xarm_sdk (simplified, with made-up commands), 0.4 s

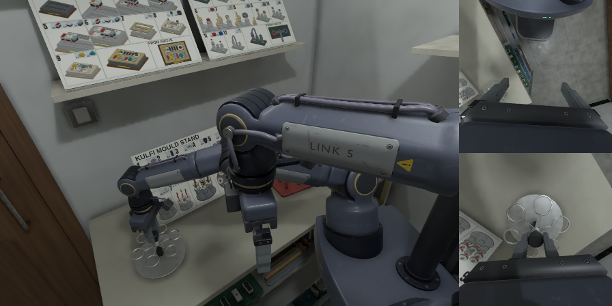R 668 -259 110, 0 0 -100, 25 97 0, 30. L 377 25 376, 0 0 -100, 0 100 0, 110. Base. Camera 424 317 727, -5 -86 -51, -99 11 -9
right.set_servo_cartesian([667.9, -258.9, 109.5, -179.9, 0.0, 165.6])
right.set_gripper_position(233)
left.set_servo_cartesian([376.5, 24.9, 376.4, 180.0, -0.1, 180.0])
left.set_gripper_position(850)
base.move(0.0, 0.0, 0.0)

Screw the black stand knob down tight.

right.set_servo_cartesian([668.7, -259.9, 109.6, -180.1, 0.4, 112.0])
right.set_gripper_position(11)
left.set_servo_cartesian([376.8, 25.1, 376.2, 180.0, -0.1, 180.0])
